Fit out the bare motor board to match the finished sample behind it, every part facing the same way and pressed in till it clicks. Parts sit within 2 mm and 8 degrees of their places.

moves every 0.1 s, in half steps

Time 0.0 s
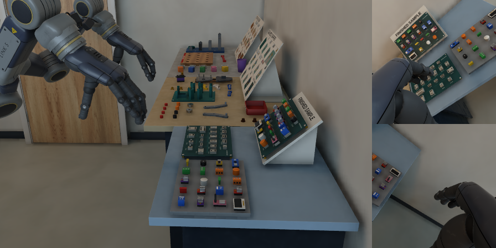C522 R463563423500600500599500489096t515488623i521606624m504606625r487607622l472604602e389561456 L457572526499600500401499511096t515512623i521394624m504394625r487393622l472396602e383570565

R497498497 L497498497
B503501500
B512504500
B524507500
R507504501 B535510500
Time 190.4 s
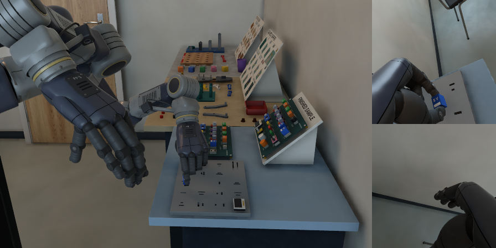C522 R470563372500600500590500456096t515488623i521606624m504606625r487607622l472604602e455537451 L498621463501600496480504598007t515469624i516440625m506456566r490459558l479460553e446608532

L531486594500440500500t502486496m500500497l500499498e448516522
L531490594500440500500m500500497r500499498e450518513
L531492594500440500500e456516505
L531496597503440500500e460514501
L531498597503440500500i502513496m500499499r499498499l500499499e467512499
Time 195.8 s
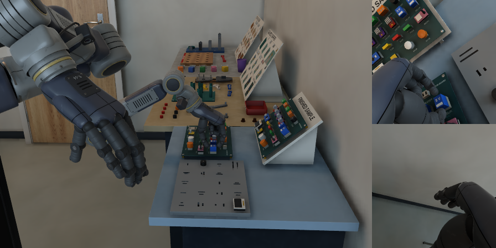C522 R470563373500600500590500456096t515488623i521606624m504606625r487607622l472604602e455537451 L519627522503600500400503505013t515473624i515434625m506455565r490458557l478460552e425616532

L490466481500522500500m500501506r500501506l501501505
L482468462500542500500r500500504
L477478449500554500500m500500502r500500502l500500502
L474490444498562499500l500500502
L474500444497564500500
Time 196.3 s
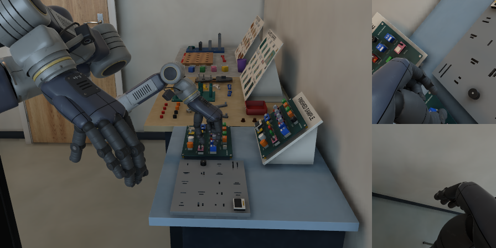C522 R470563373500600500590500456096t515488623i521606624m504606625r487607622l472604602e455537451 L514620511503600499410503544014t515474624i516433625m506457573r490460565l479461559e428613536

L475508445499562502500m500500502
L480518455498550499500e505494509
L484524469498534499500
L490516484499518502500
hold
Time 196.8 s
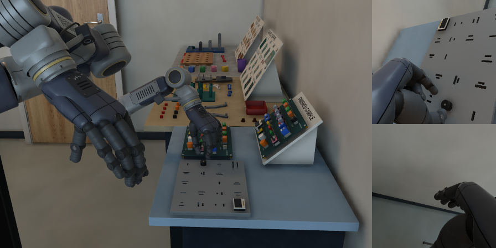C522 R470563373500600500590500456096t515488623i521606624m504606625r487607622l472604602e455537451 L510625501502600497435504576014t515474624i516433625m507457574r490460566l478461560e429612538

hold
hold
hold
L500514500500498497500
L501530498
L498528499
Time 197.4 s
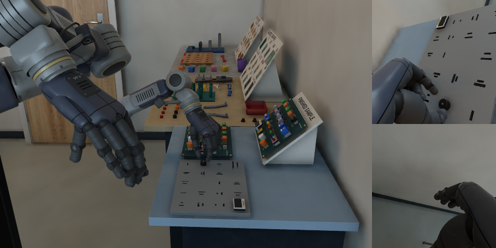C522 R470563373500600500590500456096t515488623i521606624m504606625r487607622l472604602e455537451 L510628501503600497435504576014t515474624i516433625m507457575r490460566l478461560e427614536

L498518499t500495500i500503500
L498510499
Lt500495500i500504500
Lt500495500i500504500
Lt499500500i500504500
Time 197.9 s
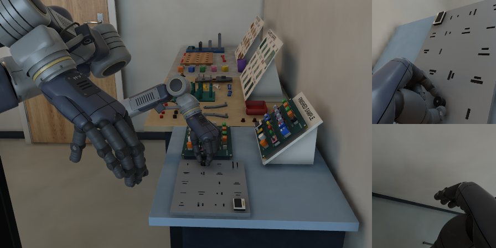C522 R470563373500600500590500456096t515488623i521606624m504606625r487607622l472604602e455537451 L510631501503600497435504576007t515469625i516437625m507457575r490460566l478461560e426615535

Li500504500
Li500502500
L498492499t501492498i501504499m500500499
L498484499t501486496i501508497m500500497r500499498l500500498
L498468499t502483495i502512496r500500497l501500497
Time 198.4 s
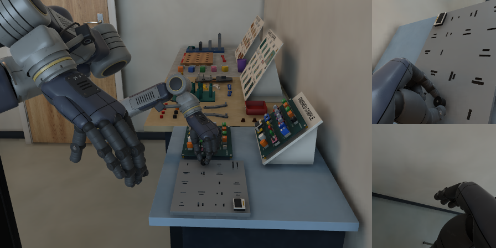C522 R470563373500600500590500456096t515488623i521606624m504606625r487607622l472604602e455537451 L510629501503600497435504576005t515467624i516439625m507457573r490460565l478461559e427614535

L497456497i502513495m500500497r500500497
L496470499m500500497r500500497l501499497
L497490500m500500497r500500497
Lm500500497r500500497l500500498
Lm500500497r500500497l500500498
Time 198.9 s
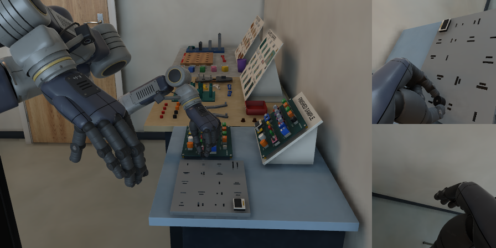C522 R470563373500600500590500456096t515488623i521606624m504606625r487607622l472604602e455537451 L510623501503600497435504576004t515467624i516440625m507456569r490460560l479460555e430612538

L500496500
L510482513m500500497r500499498l500499498
L520470530
L531474550m500500497r500499498l500499498
L543484567
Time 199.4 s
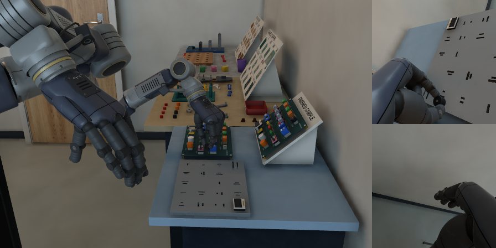C522 R470563373500600500590500456096t515488623i521606624m504606625r487607622l472604602e455537451 L515619508503600497435504576004t515467624i516440625m507456565r490459557l478459552e434608542

L549494572500500500500
L547502571m500499499r499498499e528464532
L541510563
L533518551
L521524534
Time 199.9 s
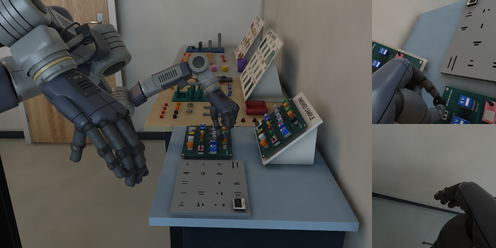C522 R470563373500600500590500456096t515488623i521606624m504606625r487607622l472604602e455537451 L527621526502600496435504576004t515467624i516440625m507455563r490457556l478459551e441600549

L510526519
L505516507
hold
hold
hold
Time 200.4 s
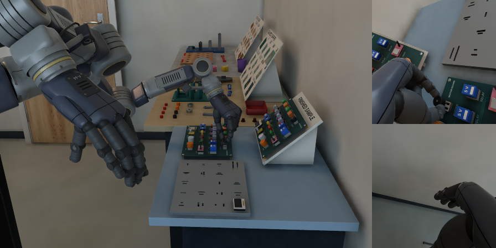C522 R470563373500600500590500456096t515488623i521606624m504606625r487607622l472604602e455537451 L529625529503600497435504576004t515467624i516440625m507455563r490457556l478459551e441600549

L494504500505500494500
L493510499509500489500
L494510498
L496508499
L498508499
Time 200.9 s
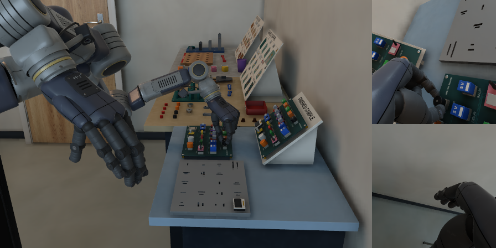C522 R470563373500600500590500456096t515488623i521606624m504606625r487607622l472604602e455537451 L529627529507600501435504576004t515467624i516440625m507455563r490457556l478459551e439603548

L498506499
hold
hold
L498496499
L498492499
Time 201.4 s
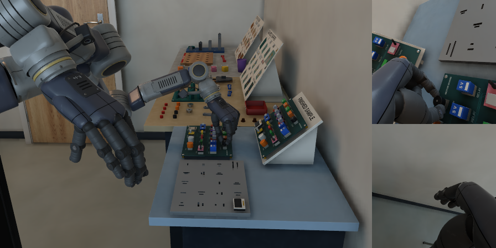C522 R470563373500600500590500456096t515488623i521606624m504606625r487607622l472604602e455537451 L529628529507600501435504576004t515467624i516439625m507455563r490457556l478459551e439603547

L498492499
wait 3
L498498499
hold
L498500499
L498502499
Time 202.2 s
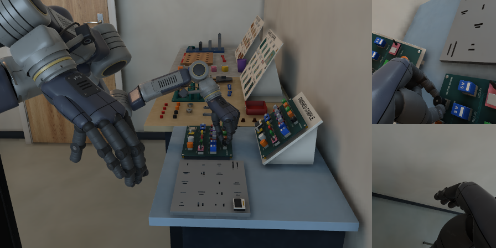C522 R470563373500600500590500456096t515488623i521606624m504606625r487607622l472604602e455537451 L529627529507600501435504576004t515467624i516439625m507455563r490457556l478459551e439603548

L498504499
L498504499
L498504499
Lt503486496
hold
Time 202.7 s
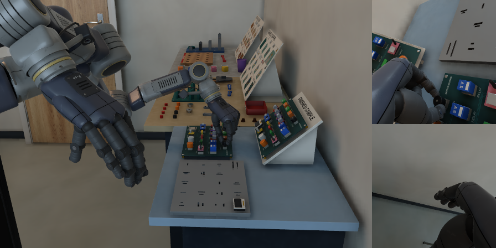C522 R470563373500600500590500456096t515488623i521606624m504606625r487607622l472604602e455537451 L529628529507600501435504576004t516467624i516440625m507455563r490457556l478459551e439603547

hold
L498506499t502482494i502517494
L498512499t502481493i503518493
hold
hold
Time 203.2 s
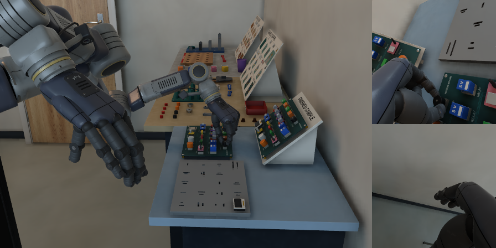C522 R470563373500600500590500456096t515488623i521606624m504606625r487607622l472604602e455537451 L529628529508600501435505576004t516466624i516440625m507455563r490457556l478459551e439603547

hold
L498510499t503472488i505526488
L497514497t504468485i506530485
L497520497t504467485i506531485
L498524499i506531484
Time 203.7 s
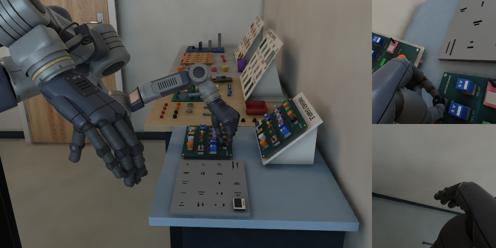C522 R470563372500600500590500456096t515488623i521606624m504606625r487607622l472604602e455537451 L529629530508600501435505576003t516466624i516440625m507455563r490457556l478459551e438603547

L498524499t504468485
hold
hold
L497506497t501483494i502517494
L498498499t500501500i500501500
L498498499t500502500i500499500
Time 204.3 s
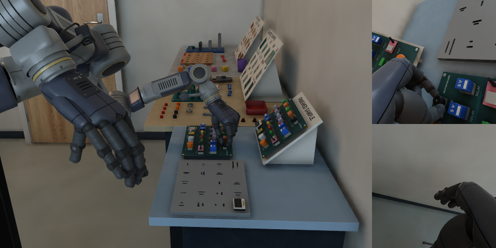C522 R470563373500600500590500456096t515488623i521606624m504606625r487607622l472604602e455537451 L529630529507600501435504576004t516467624i516439625m507455563r490457556l478459551e439603547

L498498499t500502500i500497500
Lt500502500i500497500
hold
L497492497
L497486497t500503500m500501504r500501502l500501502
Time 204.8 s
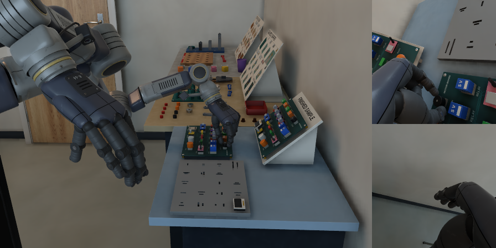C522 R470563373500600500590500456096t515488623i521606624m504606625r487607622l472604602e455537451 L529629529507600501435504576009t516470624i516436625m507455563r490457556l478459551e439603547

L498478499i500499500m500501506r500502506l501503503
L498468499m500501504r500501505l501502505
L498454499t499501500i499499500m499500506e510482516
L497446497i499499500m499500505r500500502e513478519
L497464497m500500505r500500502l500500502
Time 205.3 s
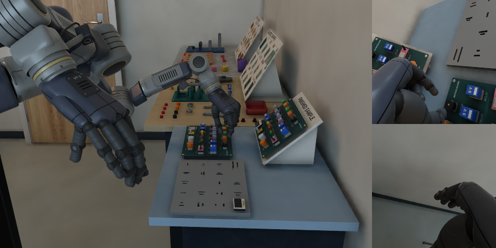C522 R470563373500600500590500456096t515488623i521606624m504606625r487607622l472604602e455537451 L529619530507600501435504576012t515472624i515434625m506457571r490459562l479461556e441600550

Lr500500502
L498498499r500500502l500500502
L498498499r500500502
Ll501500502
Lt500504501i500494501r500501501
Lt500516502i499481502r500501501
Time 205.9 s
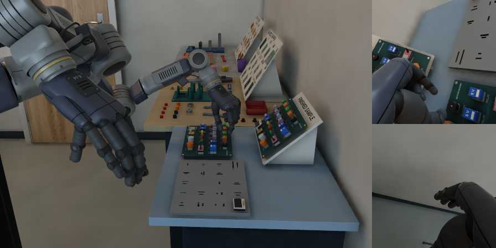C522 R470563373500600500590500456096t515488623i521606624m504606625r487607622l472604602e455537451 L529618529507600501435504576016t515475625i515430626m507457574r490459565l479461560e441599550

Lt500529501i500470501
Lt500533498i500471498
Lt500525497i501480496
hold
hold
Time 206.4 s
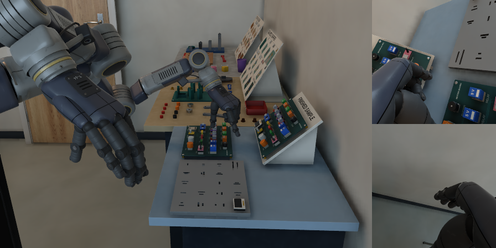C522 R470563373500600500590500456096t515488623i521606624m504606625r487607622l472604602e455537451 L529618529507600501435504576069t515512623i515399625m507457574r490460566l479461560e441599550

hold
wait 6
L498484475500506500500t500492501i500502500
L498470446500514500500t500484501i500511500
L500472422502522501500t500484499
L502480405500526503500t500487493
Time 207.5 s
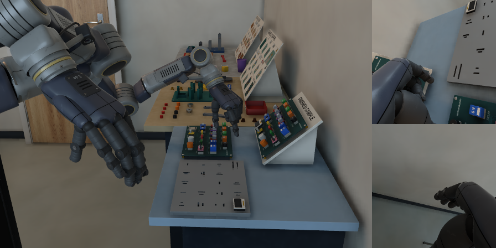C522 R470563373500600500590500456096t515488623i521606624m504606625r487607622l472604602e455537451 L529613519507600500443504582050t515498624i515409626m507457574r490460566l479461560e446597549

L500488398500528503500t501488486i500508488
L498494397500528503500t501490491i500511491e539486478
L499498395499528502500t500490500i501513496m500500499r500500498l500500498e542484475
L499502395499528502500t500500498i500501493m499500501r500500501l500499500e543486468
L498504397499528502500t498501495i500499492r500500501l500500501e545486462
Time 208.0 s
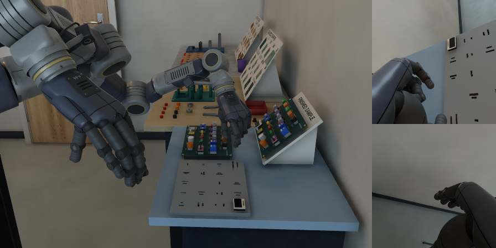C522 R470563373500600500590500456096t515488623i521606624m504606625r487607622l472604602e455537451 L530612490504600499467502594028t515483615i516424617m506457573r490460565l479461559e457594542

L498508397499528502500t500503494i500497492m500500501l500500501
L501512396499528502500
L500516398499526502500t501500498
L500524401499526502500
L500530403499526502500t500500499
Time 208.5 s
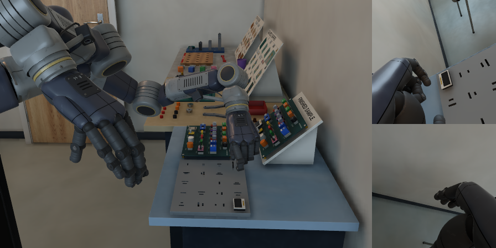C522 R470563373500600500590500456096t515488623i521606624m504606625r487607622l472604602e455537451 L530617462501600498493503600032t515485608i516421609m506457574r490460566l478461560e469590528

L498536418499522502500
L499542436499518502500
L498542459e510496469
L498536477498504499500
L498522493
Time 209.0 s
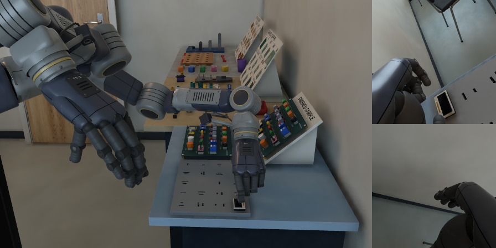C522 R470563372500600500590500456096t515488623i521606624m504606625r487607622l472604602e455537451 L530628446499600497507503600032t515485608i516421609m506457574r490460566l478461560e473588516

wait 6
L499498502
hold
hold
L497498500
hold
L497506500500502500500
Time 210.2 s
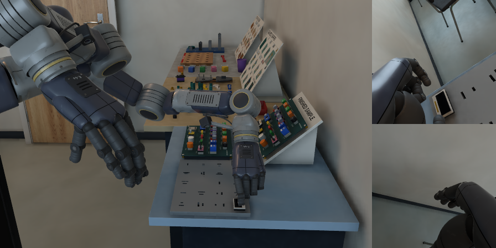C522 R470563372500600500590500456096t515488623i521606624m504606625r487607622l472604602e455537451 L530629446499600497507503600032t515485608i516421609m506457574r490460566l478461560e473589516

L499520502
L500526500
L498522499
L498514499t501495498i501505499
L497508500
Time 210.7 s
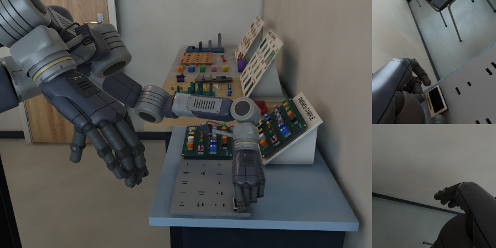C522 R470563372500600500590500456096t515488623i521606624m504606625r487607622l472604602e455537451 L530635446499600496508504600030t516484608i516422609m506457574r490460566l478461560e472590515

hold
Lt501496500i501505500
Lt500501500i500505500
Li500505500
Lt500499500i500502499r500500499
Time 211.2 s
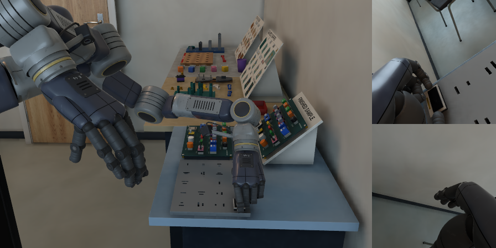C522 R470563372500600500590500456096t515488623i521606624m504606625r487607622l472604602e455537451 L530635446499600496508504600024t516482606i517429608m506457574r490460566l478461560e472590515

Lt500495499i500502498m500500498r500500498l500500498
L499496502m500500497r500500497l501500497
L497490500t500495499i500504499m500500497r500500497
L498482499i501505499m500500497r500500497l501499498
L498474499m500500497r500499498l500499498
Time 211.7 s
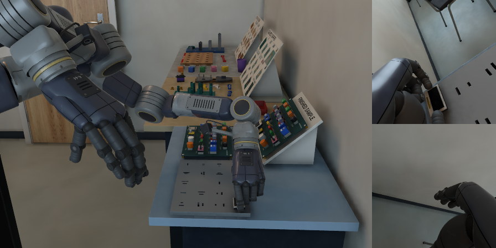C522 R470563372500600500590500456096t515488623i521606624m504606625r487607622l472604602e455537451 L530633447499600497508503600022t516480607i517428608m506457571r490460563l479461557e472590516

L495466512r500499498
L490462534t501495498i501505498m500500498r500499498l500500498
L485462561
L479470584m500499498r500499498l500499498e481506557
L476478597i501507498m500499498r500499498
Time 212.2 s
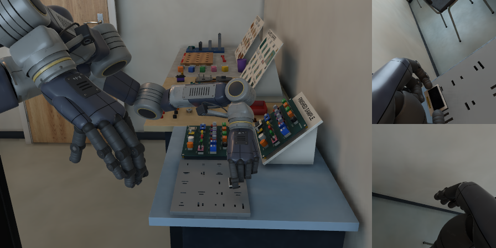C522 R470563372500600500590500456096t515488623i521606624m504606625r487607622l472604602e455537451 L528624459500600496508504600022t517479606i517428608m506456568r490459560l478460554e470590525

L475484602t500494499m500499498
L475486602
L475490602502500504500t500492498i501508497m500500498r500499498l500500499
L476492603m500500498l500499498e471498547
L478494601m500500498
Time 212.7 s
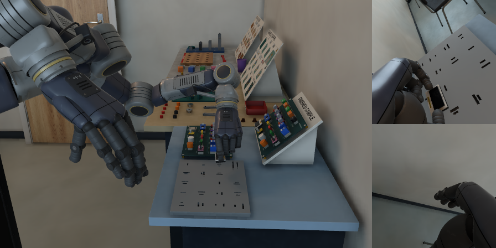C522 R470563373500600500590500456096t515488623i521606624m504606625r487607622l472604602e455537451 L521621488498600497508504600021t517478607i517430607m506455565r490457557l478459552e459593540

L476494603r500500499
L475496602
L478498601
L478498601503500503500
L475498602e476476545
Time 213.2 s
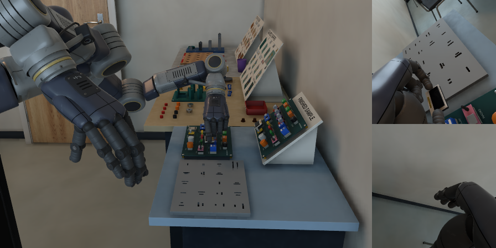C522 R470563373500600500590500456096t515488623i521606624m504606625r487607622l472604602e455537451 L515620517498600497508503600021t517478607i517429607m506455563r490457556l478458551e450593550

L475500602e471458559
L476504603e475456555
L478506601502500501500e479464540
L476506600e483462536
L476508600e488462529
